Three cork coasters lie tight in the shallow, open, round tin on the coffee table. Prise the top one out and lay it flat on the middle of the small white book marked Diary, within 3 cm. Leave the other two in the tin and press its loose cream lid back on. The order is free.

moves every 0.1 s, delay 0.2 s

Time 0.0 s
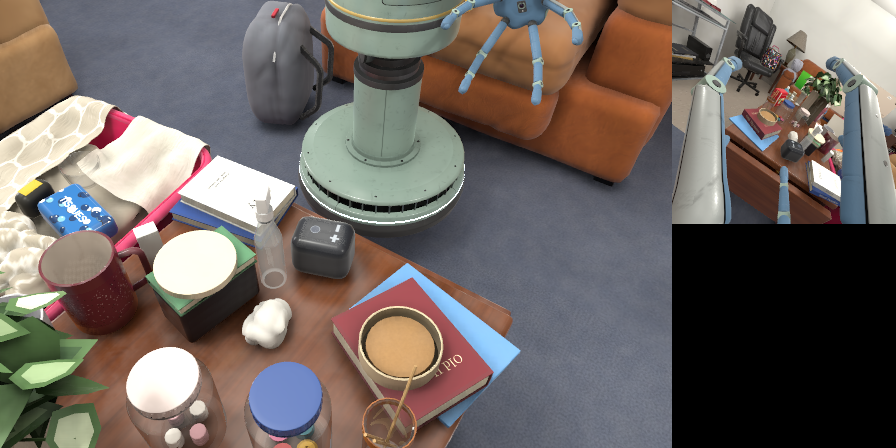C548 R567608437462507408415537537182t500400692i595469692m559581692r441581692l405469692e615555524

hold
Ri504499499l496499499
Ri515495493l485495493
Ri527491486l473491486
Ri530490483l470490483
Ri526492483l474492483
Ri516495487l484495487
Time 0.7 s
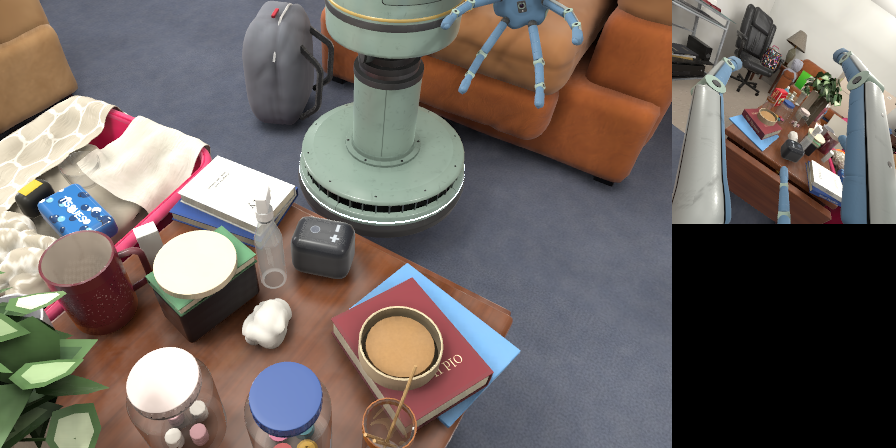C548 R567608437462507408415537537182t500400691i617462681m559581692r441581692l383462681e615555524

hold
hold
hold
R500503500
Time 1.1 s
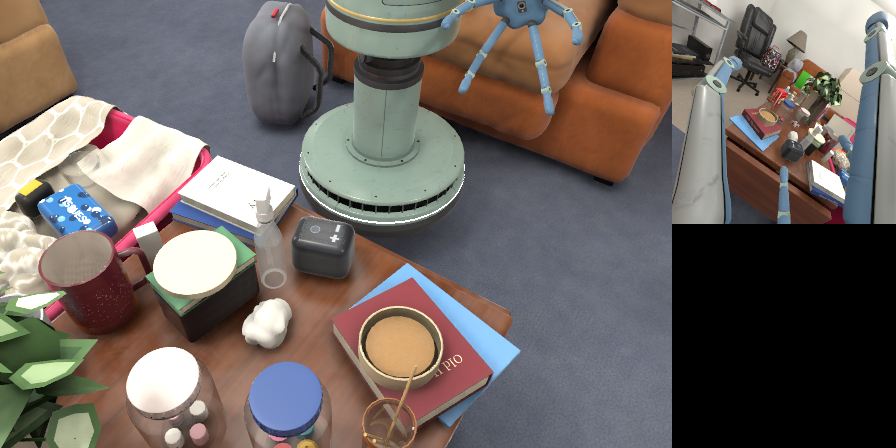C548 R567608437462507408415537537182t500400692i638455666m559581692r441581692l362455666e615555524

R500510500e500510499
R500517500e500517501
R500520500e500520502
R500516500e500517502
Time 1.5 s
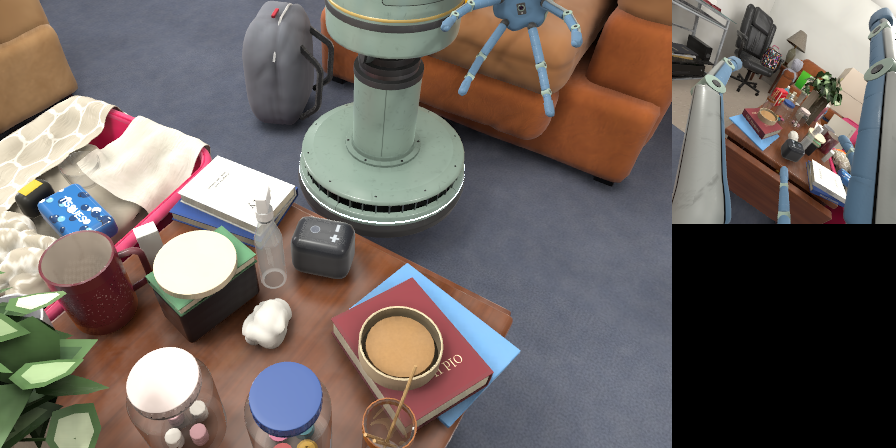C548 R567611437462507408415537537182t500400691i638455665m559581692r441581692l362455665e615560523

R500509500e500510501
hold
hold
hold
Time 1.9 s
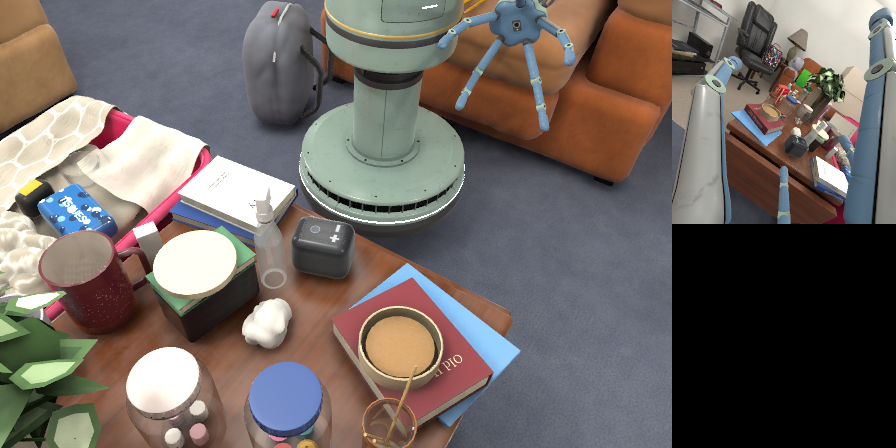C548 R567616437462507408415537537182t500400691i638455665m559581692r441581692l362455665e615564524

hold
R500503493501504495500t500501500m500499500r500499500
R499505485502507490500t500507500m496495500r504495500
R498506480502509487500t500512500m493491500r507491500
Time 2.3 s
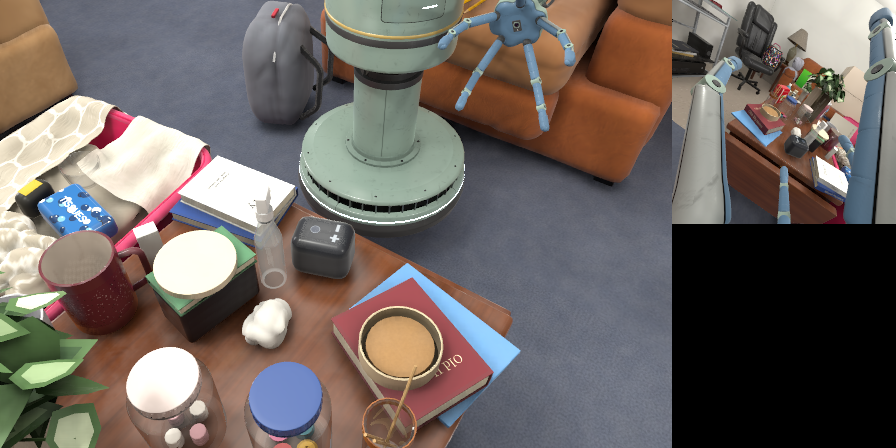C548 R567616437462507408416538538182t500400691i638455665m559581692r441581692l362455665e616563522

R498506479502510486500t500511500m493491500r507491500
R499508478502511486500t500503501i499500501m498497501r502497501l501500501
R499508478502511486500t500517503i493502506m491487503r509487503l507502506
R498507477502510485500t500498499i501500500m499499499r501499499l499500500
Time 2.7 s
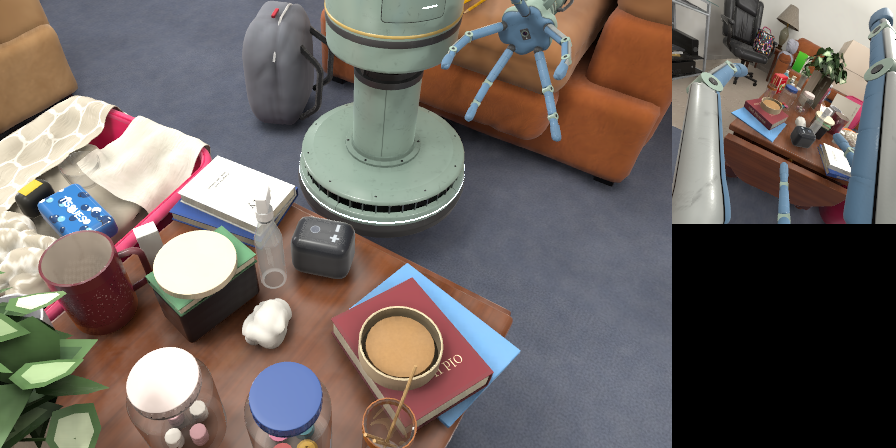C548 R566620429451518414431552550162t500413692i638455665m551571692r449571692l362455665e619556506

R498506477502510485500t500498498m501501498r499501498
R497507477503510485500t500507500i501500500m496495500r504495500l499500500
R497509476503510485500t500500499i501500499m502502499r498502499l499500499
R497508475502510485500t500496499
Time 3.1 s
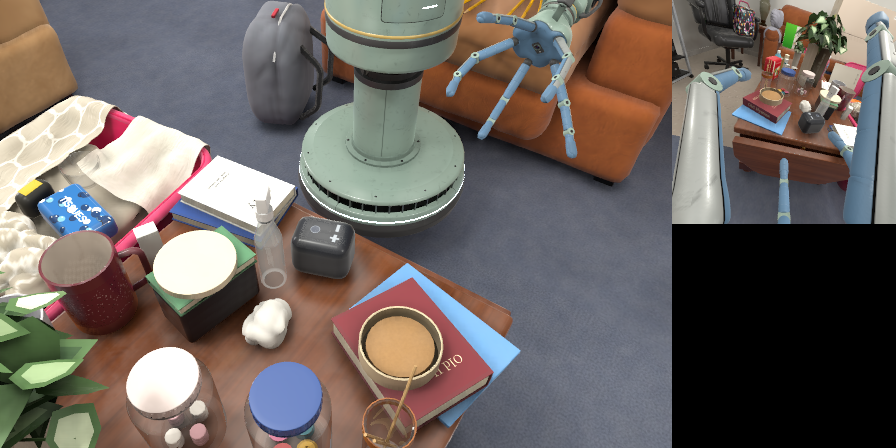C548 R565624419443532424452563562157t500414692i638455666m550568692r450568692l362455666e619548489

R498508474502510485500r496506499
R497507474503510485500
R495507474503510485500
R494508474502510485500
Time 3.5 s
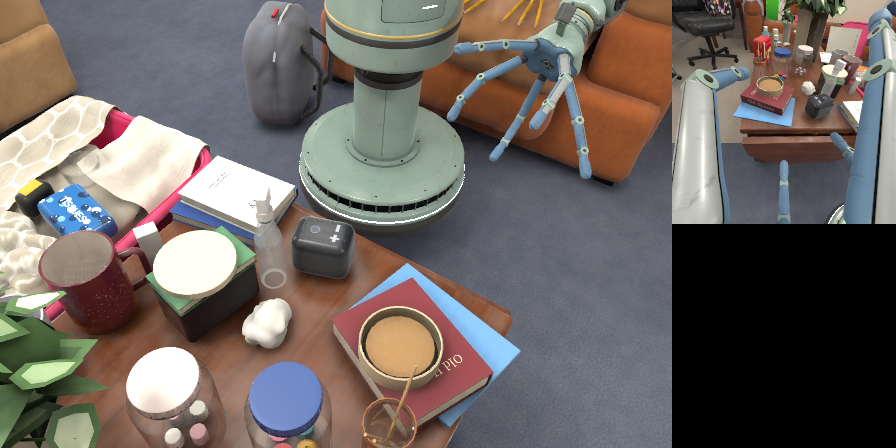C548 R563628409441547435477568569160t500414691i638455665m550569691r449570691l362455665e614540471

R494508473502511486500
R494506473502510486500
R494506472502510485500
R493506473502510484500
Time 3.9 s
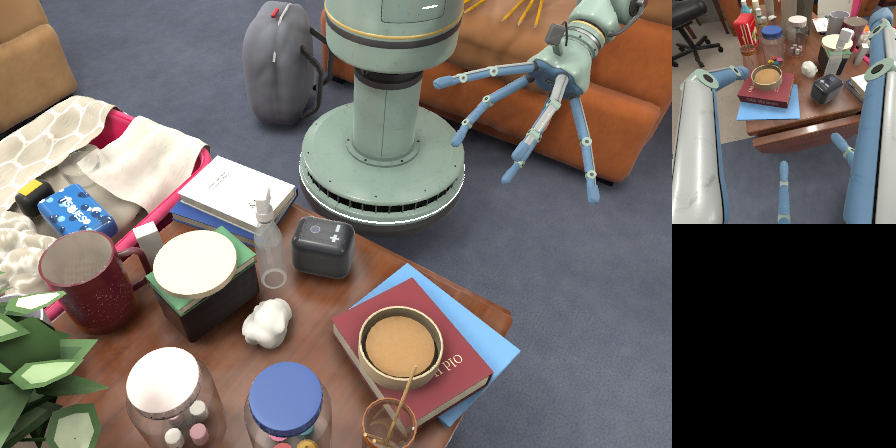C548 R561632399442561446503568573160t500414691i638455665m551570691r449570692l362455665e605533454

R491506472502510485500
R490506473502510485500
R490506472502510485500
R489506472502510485500
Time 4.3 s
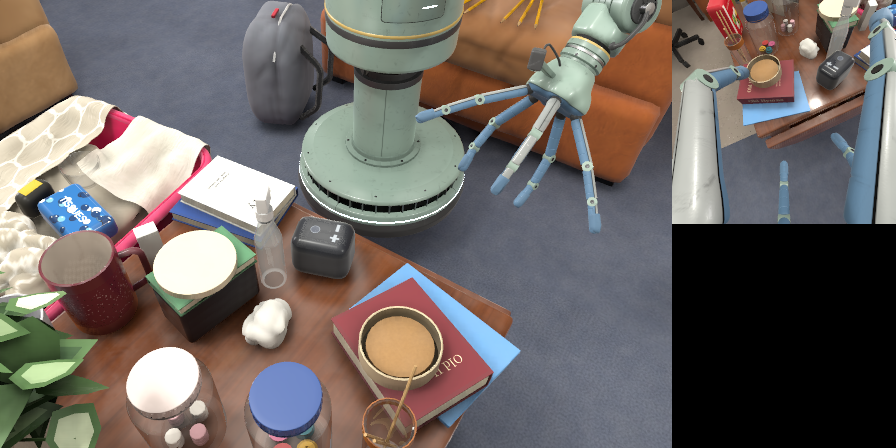C548 R558636387449575457529562573160t500414691i638455665m551570691r449570692l362455665e592528438

R488507473502510485500
R487508473502510485500
R485508472501510485500
R483509473501511485500
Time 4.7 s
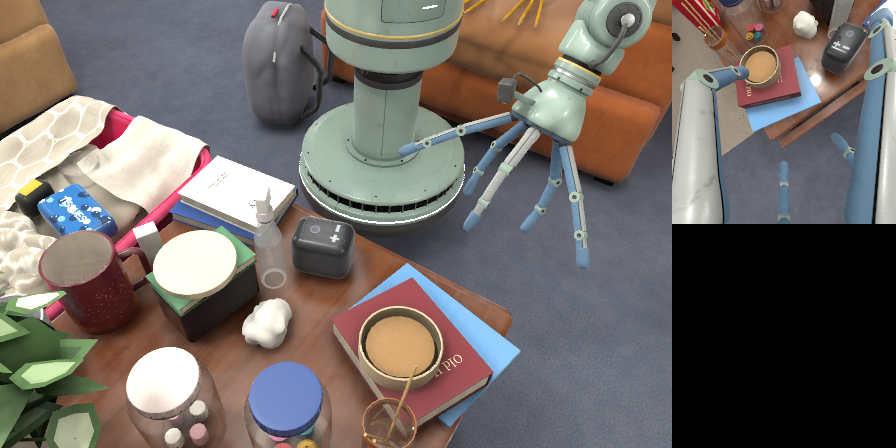C548 R554640376461586467553550568160t500413691i638455665m551570691r449570692l362455665e576526425

R482509473501511485500
R480512474502510486500
R478513475502510486500
R479512474501511485500
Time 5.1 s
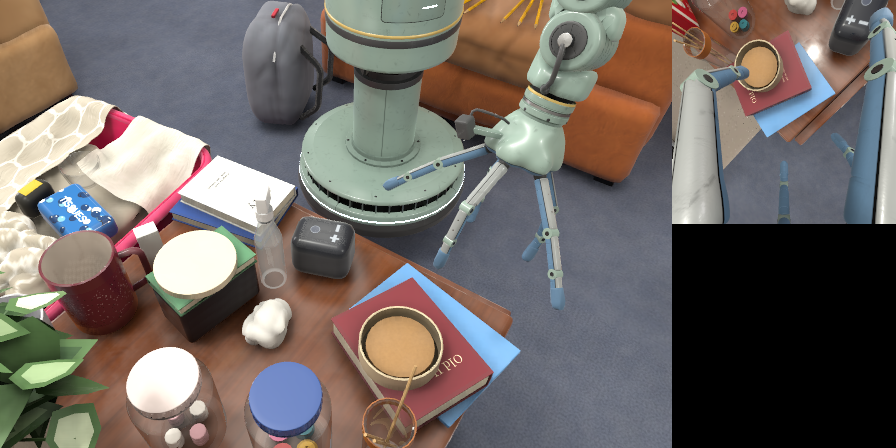C548 R547644365475594475573535559160t500413691i638455665m551570691r449570692l362455665e560531416

R480512475501510485500
R484510479501508487500
R488509484500507490500
R493505491
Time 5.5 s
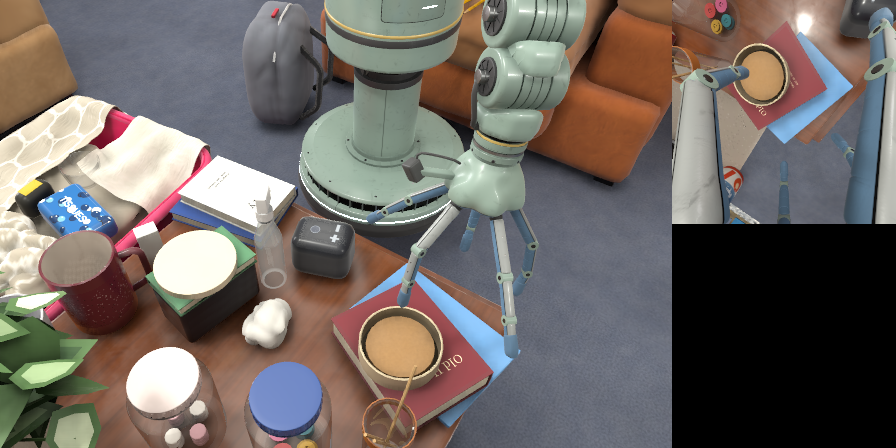C548 R539649355492598481586516548160t500413691i638455665m551570691r449570692l362455665e544541410

R498503498500501498500
hold
hold
hold
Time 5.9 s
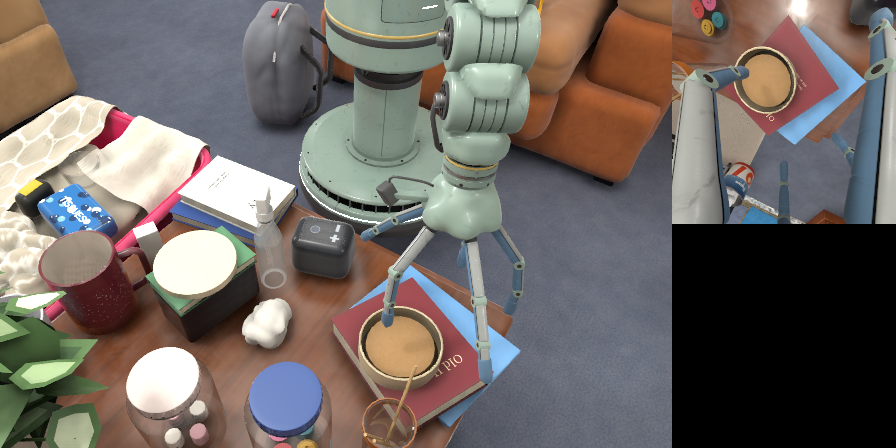C548 R537651351498598482590510543160t500413691i638455665m551570691r449570692l362455665e540545409

R500500500
R500504499499502500500
R500510498499505499500
R501517497498507498500
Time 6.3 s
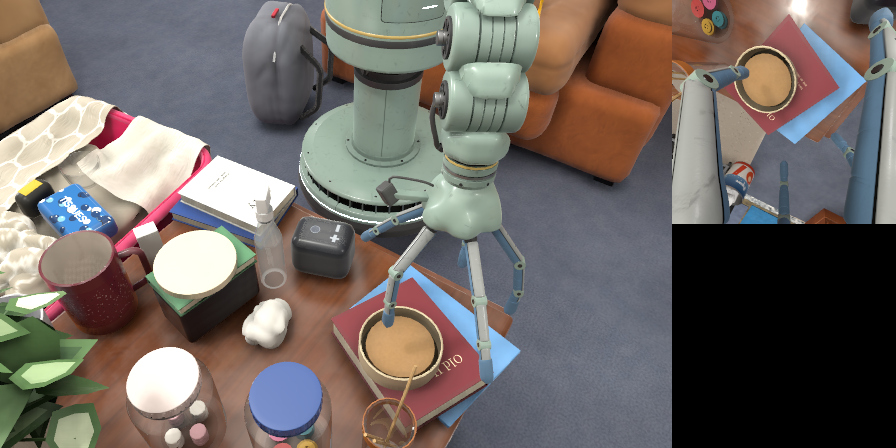C548 R537652351498598481590510543160t500413691i638455665m551570691r449570692l362455665e540545409

R501522496497509497500
R501523497498510497500
R501518496498508497500
R501512498498505498500
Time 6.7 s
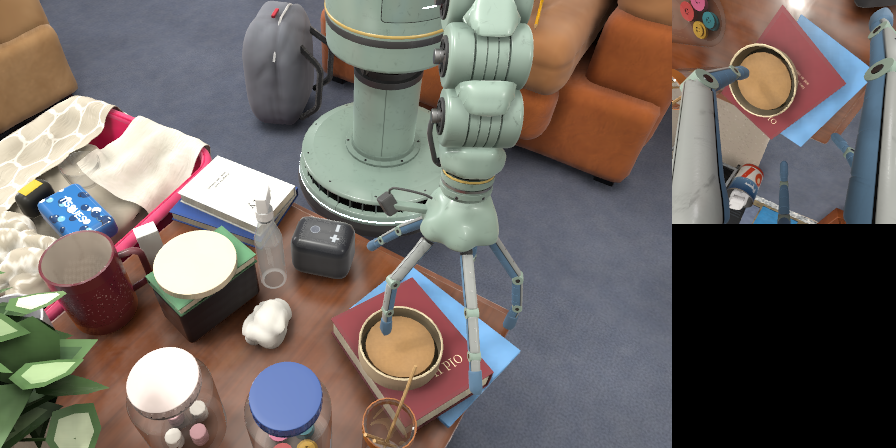C548 R538659350499598479594508532160t500413691i638455665m551570691r449570692l362455665e540555410

R500507500
R500501499499501500500
hold
R500499500
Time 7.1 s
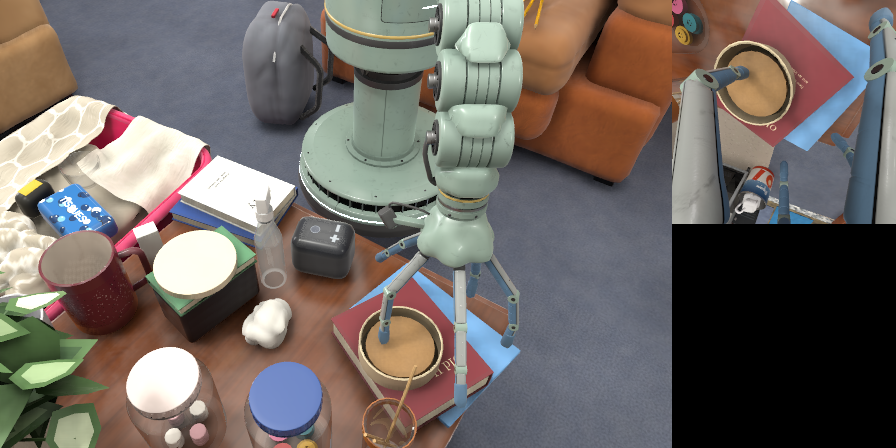C548 R538663349500597477596506526160t500413691i638455665m551570691r449570692l362455665e540558411

R500500500
R500502500
R500504500
R500503500
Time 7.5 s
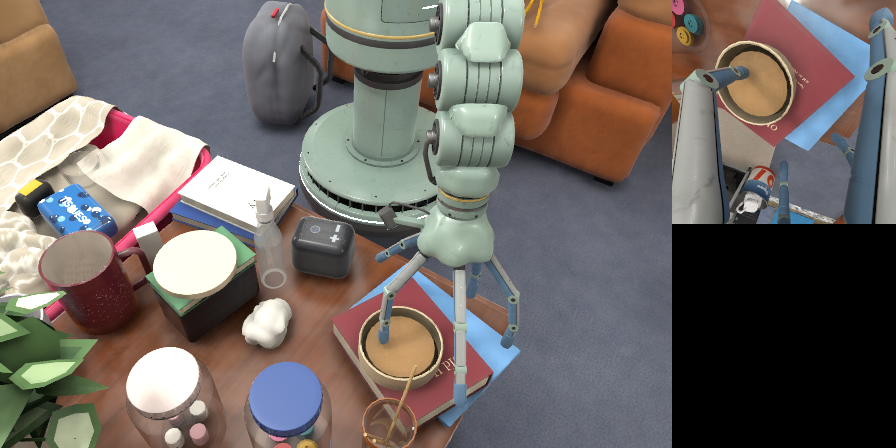C548 R538663349499597477596507526160t500413691i638455665m551570691r449570692l362455665e540558411

R500503500
R500503500
R500504500e496502499
R500503500e495502498
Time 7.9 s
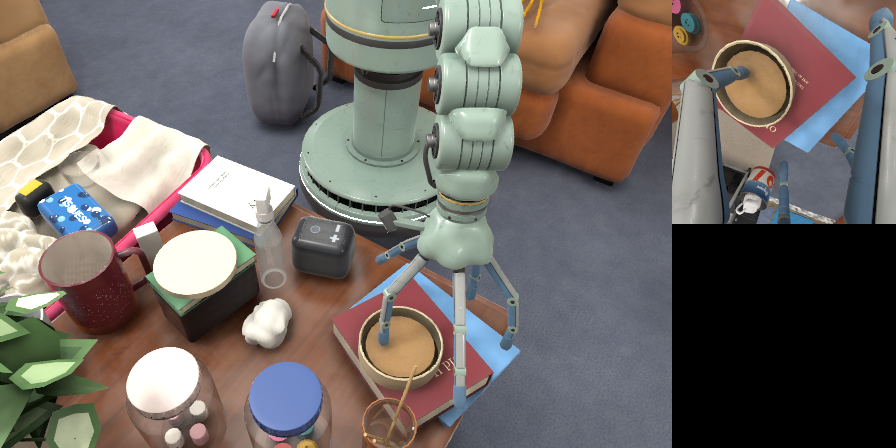C548 R538665349499597477596507526160t500413691i638455665m551570691r449570692l362455665e540560411

R500504500e496503500
R500500500
hold
Rt500501501
